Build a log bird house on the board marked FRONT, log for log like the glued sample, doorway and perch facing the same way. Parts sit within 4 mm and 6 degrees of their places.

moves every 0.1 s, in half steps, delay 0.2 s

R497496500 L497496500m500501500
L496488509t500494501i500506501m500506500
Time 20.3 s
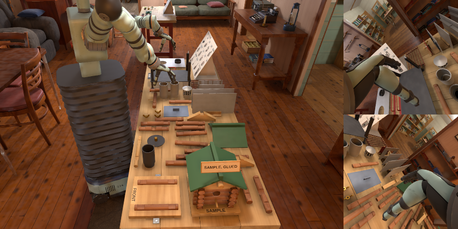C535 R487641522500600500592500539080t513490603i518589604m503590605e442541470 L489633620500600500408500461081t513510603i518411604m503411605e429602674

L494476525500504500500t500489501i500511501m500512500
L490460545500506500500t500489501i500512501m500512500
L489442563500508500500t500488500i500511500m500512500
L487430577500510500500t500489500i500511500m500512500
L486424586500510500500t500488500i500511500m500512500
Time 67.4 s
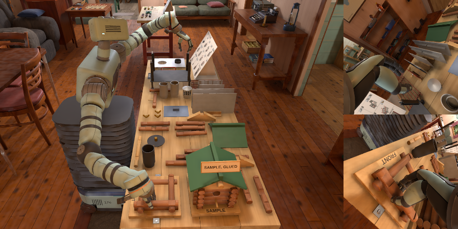C535 R479698384525595481495521598021t513521605i518556605m503555606e417663414 L516627603500600500403500525033t513483605i518438605m504438605e452614663

Rt500498500i500502500m500502500
R497494500t500498500i500503500m500503500
R497486500t500495500i500505500m500506500
R499476504t500496500i500504500m500505500e506496499
R502466511
R510456520499500502500t500499499
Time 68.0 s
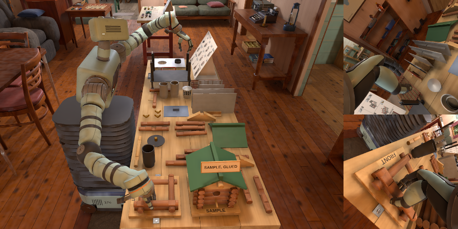C535 R479697384525595481495520598030t513518605i518560605m503560606e417662414 L516627603500600500403500525033t513483605i518438605m504438605e452614663

R525440540499502504500
R541430563499502504500
R549424576499502504500
R552422582501502506500
R556424584501500506500
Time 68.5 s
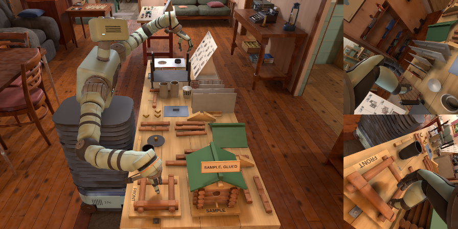C535 R486683394522595480496522597033t513516604i518562605m503563606e418655412 L516627603500600500403500525033t513483605i518438605m504438605e452614663

R557428585501500506500t500501500e559454507
R561438590501502506500e568464514
R565452595500502507500e575476522
R566470601500502507500e582494529
R567490602501502506500e587512537
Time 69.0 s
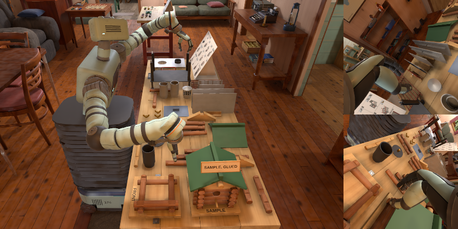C535 R503665417514597478495522597033t513517604i518562605m503563606e431641412 L516627603500600500403500525033t513483605i518438605m504438605e452614663

R568510600501502506500
R567530599501502506500
R562544596501502506500
R560554592499502504500
R557566585499502504500
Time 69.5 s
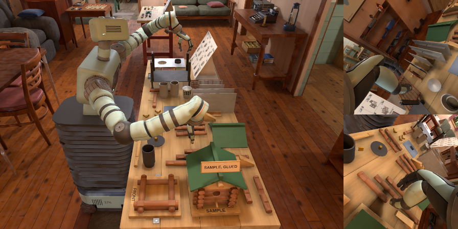C535 R521668444506597478495523597033t513517604i518562605m503563606e453643423 L516627603500600500403500525033t513483605i518438605m504438605e452614663

R550576578499502504500
R535582557
R520582537500500500500e520554548
R509568519
R503546507
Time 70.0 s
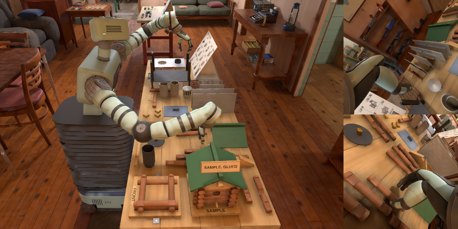C535 R534689463500597477496523597033t513517604i518562605m503563606e467655438 L516627604500600500403500525033t513483605i518438605m504438605e452614663

R499522502
R497506500
hold
hold
R497508500t500501500i500499500m500499499
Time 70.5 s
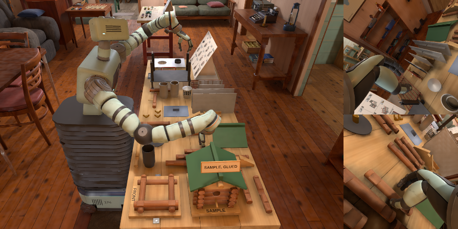C535 R535698464501597477496523597033t513517604i518562605m503563606e468662442 L516627604500600500403500525033t513483605i518438605m504438605e452614663

R497520500501502498500t501508499i499495499m500496499
R497526500t500501500i500499500m500499500
R496526499t501509498i500495499m500496499
R497520498t500498501i500501501m500500501
R498512499
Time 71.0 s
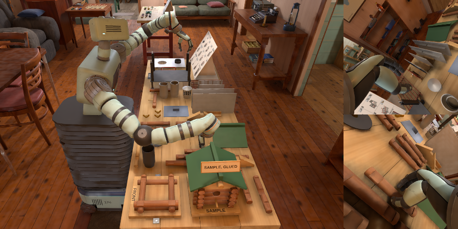C535 R535703464501597478497522597026t513521604i518559605m503560605e467664443 L516627604500600500403500525033t513483605i518438605m504438605e452614663

Rm500501501
Ri500501500
R497496500
hold
Rt500504500i500497500m500496500
R497498500t500505500i500495500m500494500
Ri500495500
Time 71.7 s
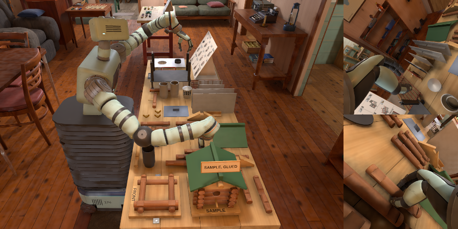C535 R535706464501597478497522597028t513519605i518560605m503560606e467666444 L516627604500600500403500525033t513483605i518438605m504438605e452614663

R497498500t500504499i500498499m500498499
Rt500510497i500496498m500498498
Rt501516496i500493498m500496498
R497494500t501516495i500491498m500495498
R497476500
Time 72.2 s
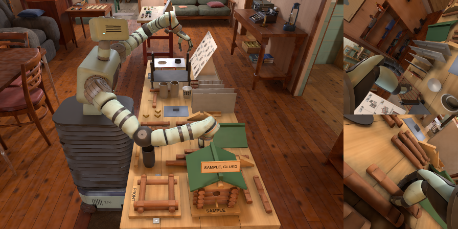C535 R535706464501597478497522597021t513523604i518556605m503557605e466666444 L516627604500600500403500525033t513483605i518438605m504438605e452614663

R499452502t501515495i499490497m500493498
R499424502
R497406500
R497402500
R497412500
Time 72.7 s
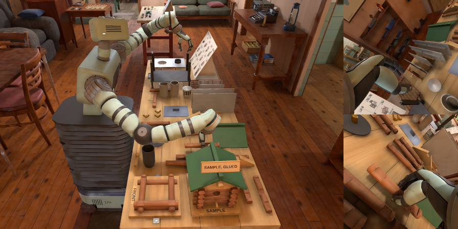C535 R535694464501597477497523597020t513524604i517556605m503556605e467661442 L516627603500600500403500525033t513483605i518438605m504438605e452614663

R497432500
R498452499
R498474499
R497490500
hold
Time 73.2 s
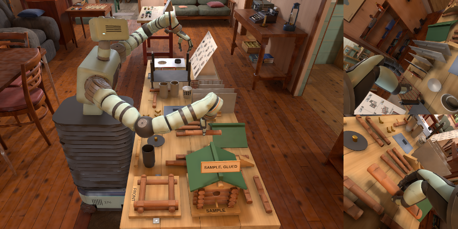C535 R535676464501597478497523597020t513524604i517556605m503556605e470649439 L516627604500600500403500525033t513483605i518438605m504438605e452614663

hold
B499499500
B491496501
B478489502
B466483503
B460480504
